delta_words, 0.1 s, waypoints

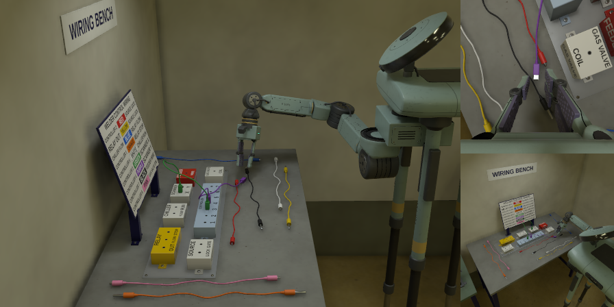R 33 804 1910, -14 93 -33, -91 1 42, 28. Base. Camera 877, -1 37 93, 100 3 0

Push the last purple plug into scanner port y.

R down 13 tipaway 0 B500500500
